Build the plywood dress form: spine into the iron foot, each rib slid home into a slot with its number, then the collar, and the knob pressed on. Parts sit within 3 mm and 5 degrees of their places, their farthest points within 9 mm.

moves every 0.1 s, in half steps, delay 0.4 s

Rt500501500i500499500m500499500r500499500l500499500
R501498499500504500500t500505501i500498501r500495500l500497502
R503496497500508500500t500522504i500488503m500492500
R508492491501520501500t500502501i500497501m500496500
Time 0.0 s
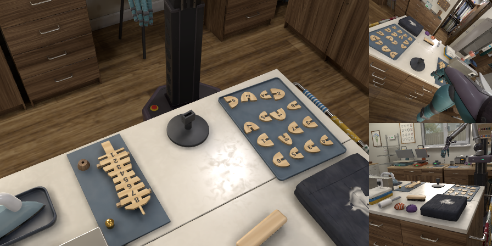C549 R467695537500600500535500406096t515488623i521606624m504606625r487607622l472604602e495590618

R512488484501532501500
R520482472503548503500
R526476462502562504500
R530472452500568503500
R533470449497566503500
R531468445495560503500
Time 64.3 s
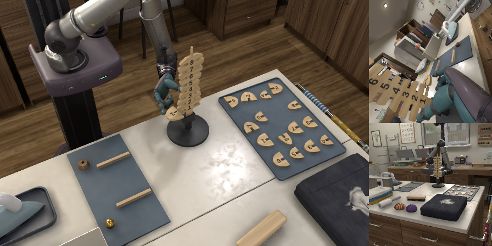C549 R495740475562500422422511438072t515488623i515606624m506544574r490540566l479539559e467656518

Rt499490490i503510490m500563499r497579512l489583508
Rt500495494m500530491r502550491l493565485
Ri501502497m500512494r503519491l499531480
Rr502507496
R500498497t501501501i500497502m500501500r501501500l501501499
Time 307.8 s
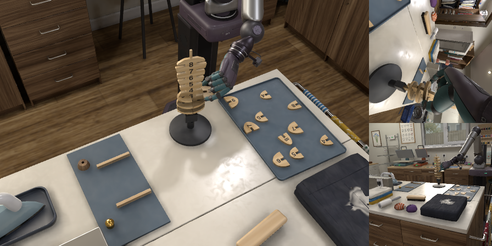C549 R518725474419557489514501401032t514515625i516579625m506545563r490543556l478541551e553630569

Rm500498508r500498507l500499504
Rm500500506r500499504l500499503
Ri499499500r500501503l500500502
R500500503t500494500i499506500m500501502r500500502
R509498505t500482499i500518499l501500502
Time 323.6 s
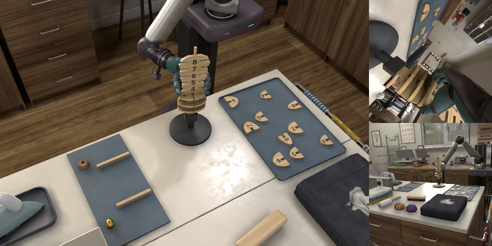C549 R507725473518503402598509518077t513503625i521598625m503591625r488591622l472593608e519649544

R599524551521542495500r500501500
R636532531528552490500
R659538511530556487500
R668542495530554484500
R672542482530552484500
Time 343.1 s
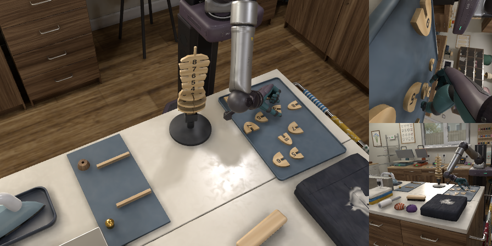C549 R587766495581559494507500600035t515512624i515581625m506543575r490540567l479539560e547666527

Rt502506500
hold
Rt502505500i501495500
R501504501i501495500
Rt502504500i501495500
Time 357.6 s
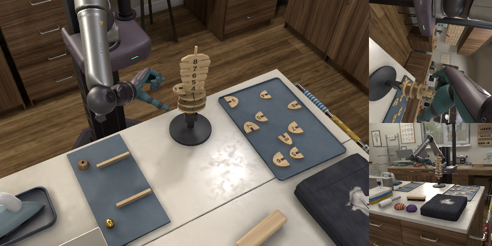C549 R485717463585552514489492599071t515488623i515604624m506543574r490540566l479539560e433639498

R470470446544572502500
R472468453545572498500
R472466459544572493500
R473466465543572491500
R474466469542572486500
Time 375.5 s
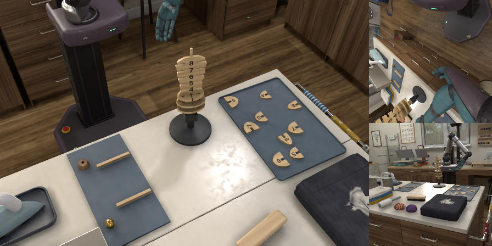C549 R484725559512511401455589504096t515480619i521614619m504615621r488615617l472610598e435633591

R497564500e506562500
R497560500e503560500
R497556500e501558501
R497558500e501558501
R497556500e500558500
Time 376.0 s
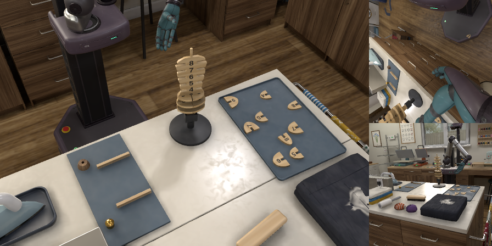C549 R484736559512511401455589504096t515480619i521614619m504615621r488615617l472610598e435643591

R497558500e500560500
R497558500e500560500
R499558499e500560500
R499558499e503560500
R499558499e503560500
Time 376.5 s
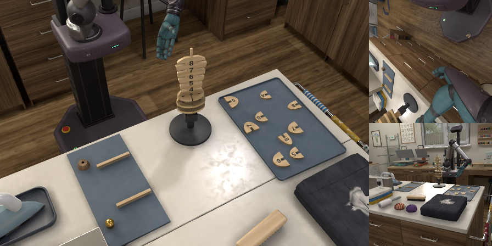C549 R484748559512511401455589504096t515480619i521614619m504615621r488615617l472610598e436654591

R497556500e501558499
R497556500e500558500
R499554501e500558500
R499554501e499558501
R499558501e501560501
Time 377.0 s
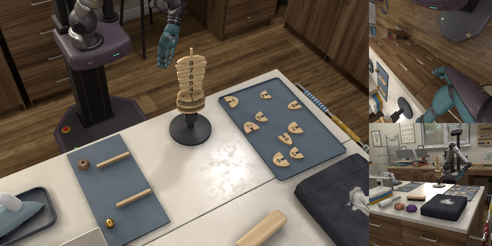C549 R484759559512511401455589504096t515480619i521614619m504615621r488615617l472610598e436666591

R497558500e500560500
R497560500e503560500
R497556500e500558500
R497558500e503558500
R497556500e500558500
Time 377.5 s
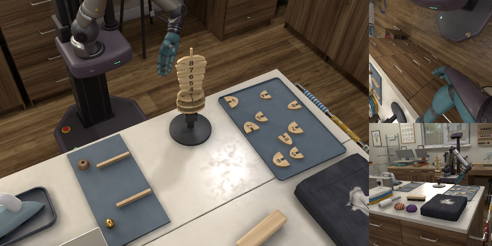C549 R484770559512511401455589504096t515480619i521614619m504615621r488615617l472610598e436677591

R499556499e500558500
R499556499e500558500
R499558499e501558501
R497556500e500558500
R499556501e500558500
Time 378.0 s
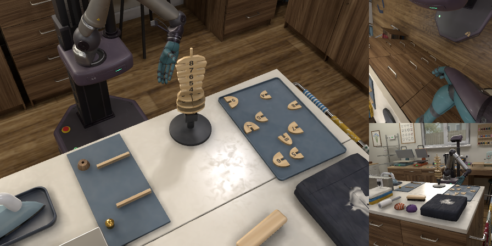C549 R484781559512511401455589504096t515480619i521614619m504615621r488615617l472610598e436688591

R499556501e500560500
R499558501e500560500
R497560500e501562499
R497556500e500560500
R499550499e496556499
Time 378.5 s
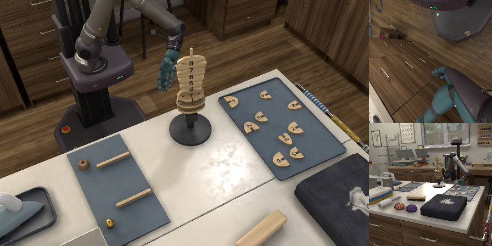C549 R484792559512511401455589504096t515480619i521614619m504615621r488615617l472610598e436699591

R499540499e492552500
R499532499e494540500
R497522500e497526500
hold
hold
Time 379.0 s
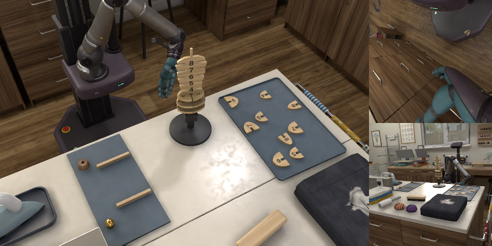C549 R484803559512511401455589504096t515480619i521614619m504615621r488615617l472610598e435710591

hold
hold
hold
R496508502502498504500t500506503i500495503m500495503r500496503l500495504
R492518506502498513500
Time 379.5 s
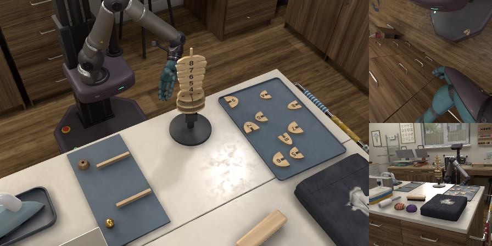C549 R484806559512511401455589504096t515480619i521614619m504615621r488615617l472610598e434715591

R486538512506494524500t500505503i500494503m500495503r500496503
R481556518509492538500t500503502i500495502m500495502r500495503
R473578524516488552500i500498501m500499500
R468594530522486563500t500508502i500495502m500497501
R462604533526484569500t500502501i500499501m500499501
R461606535532484572500t500506502i500499500m500499500
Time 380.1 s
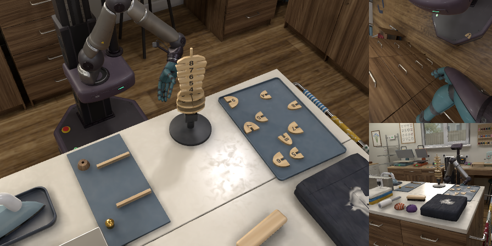C549 R483810560512513402448586505096t515485622i521608623m504609624r488610620l472603603e436716591

R461606535538484572500t500497499i501501499m500500501
R461602535544486571500i501501500
R464600535549488568500
R464598535553488564500
R463596532557490559500
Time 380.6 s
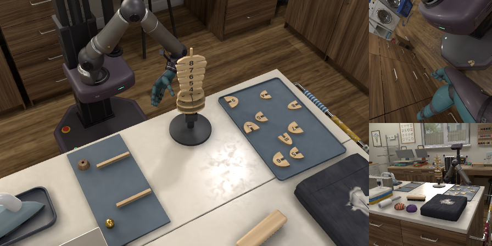C549 R477829566512533407418556509096t515491624i521604624m504606625r488607622l472603603e450725589

R463594532561490558500m500500499
R465592530565490553500
R465590530569492549500
R465588527572494543500
R465586527576494538500
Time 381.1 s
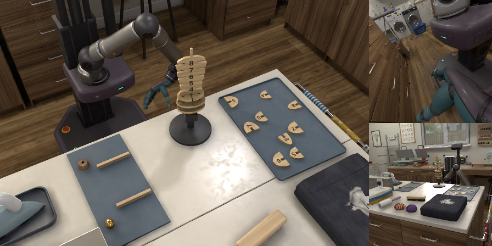C549 R470849573498565424401512513096t515488623i522606624m504606626r488607622l472603603e463739582

R465586527577494534500
R465586527579496528500
R463586526580496521500
R462586525582498517500
R462586525583498510500
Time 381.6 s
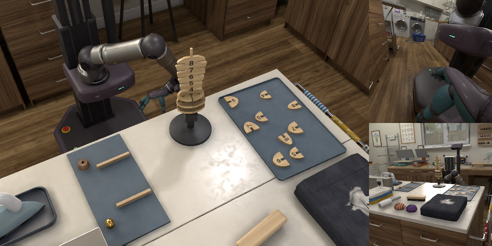C549 R463867580477588459403476504096t515488623i522606624m504606625r488607622l472603603e470755568

R462586525584498505500
R462588525585500498500
R462588525585500493500
R460592523583502486500e433610410
R462596525580502480500e428614422
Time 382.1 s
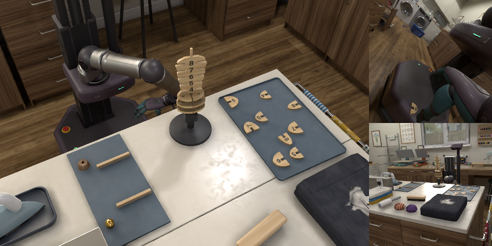C549 R455884587465593508407466486096t515488623i522606624m504606625r488607622l472603603e469772551

R464598522571504478500e429612436
R469594520558502480500e432608450
R477578514542502484500e453584471
R485560508e470562486
R493536505511502494500e487536496
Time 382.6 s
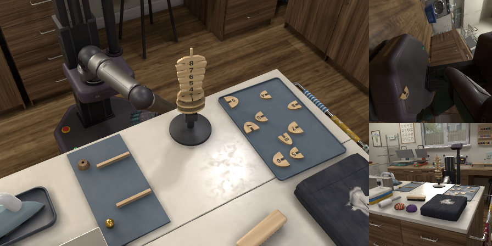C549 R449899592469579552406481473096t515488623i522606624m504606625r488607622l472603603e458793533

R496518502
R497508500501500499500
hold
hold
hold
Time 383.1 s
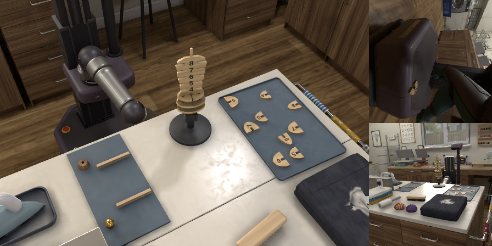C549 R445913596477565573404499471096t515488623i522606624m504606625r488607622l472603603e449809527

R500498500
hold
R503498500
hold
R503500500
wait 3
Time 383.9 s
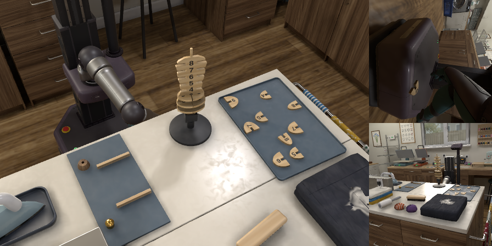C549 R445914596477564573404499471096t515488623i522606624m504606625r488607622l472603603e448810527

Ri499500500m500499500
Ri498500500m500485500r500491501l500499500
Ri496500499m500453485r500461496l501480506
Ri495500499m501446465r501438470l505450498
Rm502461454r502449450l507440470
Rm502484466r502477455l504462454
Rr501496475l501488464
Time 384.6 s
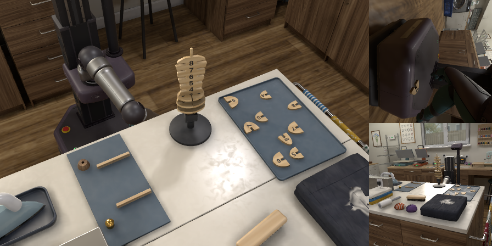C549 R446914596477564573404499471096t515488623i521606624m504602625r488604622l473603603e449810527

Rl500501485
Rr500501497l501500497
Rr500500498l501500498
Rr500500499
Rl500500498
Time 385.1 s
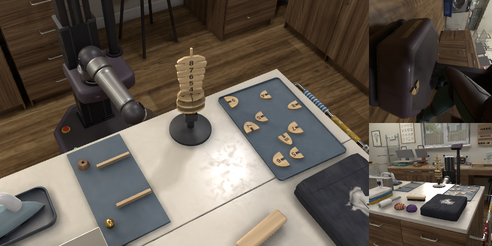C549 R446914596477564573404499471071t515487623i516602625m506544577r490540572l479538570e449810527

hold
hold
Rl500501499
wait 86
Ri500504499
Rt500494498i501510496m499503509r500500503l500499501
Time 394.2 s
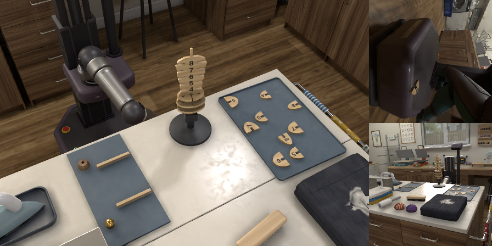C549 R446914596477564573404499471071t515488623i516603625m506544574r490540566l479539560e449810527

Rt499486493i503518490m498523532r499507526l501499512
Rt500481488i505520487m498561539r495541547l497517538
Rt499484488i504516487m499574523r495579536l493558540
Rt498490490m500562499r496578511l488581511
Rt500495494i501504496m500528491r503548491l492563487
Rm500511494r503517491l499527483
Rm500504498r503507495l502509491
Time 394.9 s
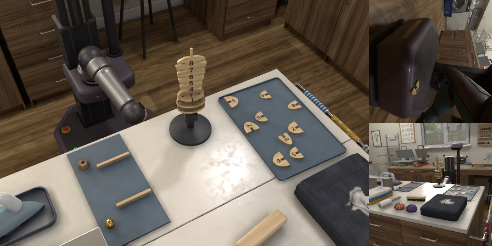C549 R446914596477564573404499471096t515474616i519621615m504568609r488549597l479539578e449810527

R499502501t500507507i500489509m500491509r501491508l503498502
R499508501497502503500t500512510i500487510m500489510l502493507
R497518503495504503500i500493505m500490508r500493506l502495505
R497526503492506506500t500506504i500496503r500496502l501497503
R496532504490508505500t500501500i500497502m500499500r500498501l500498502
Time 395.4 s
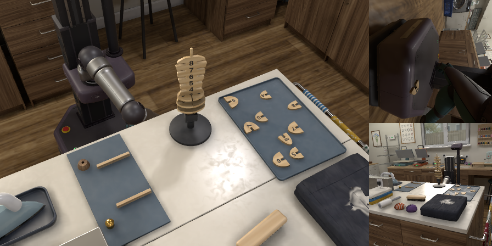C549 R446914596477564573404499471096t515464606i521630607m504629608r487628606l469621588e449810527

R496536504489510506500t500494497i500498502m500499501l500498502
R496536504489508506500t500498499
R496532504492508506500
R497524503493506505500t500503502
R497516503t500504502i500498500m500499500
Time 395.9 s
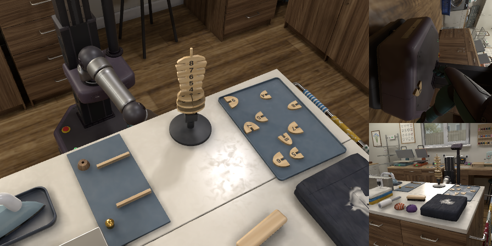C549 R445918596478566572404496474096t515475616i521618617m504618618r488618615l472616594e450812528

Rt500511505i500493503m500496501
Rt500501501i500501500m500501500
Ri500503499m500502500
Rm500502499
Ri500501499
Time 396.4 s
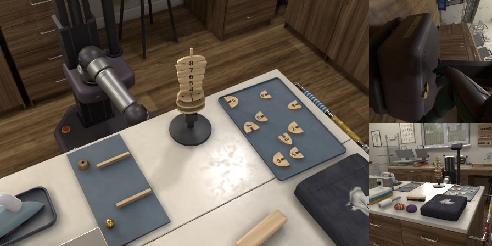C549 R445924597478569569403491479096t515475616i521616618m504617619r488618615l472615595e450817530

hold
hold
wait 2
R497500500t500503501r500497502l500497502
Rt500506502i500498501m500499500
Rt500502501i500497502m500497502
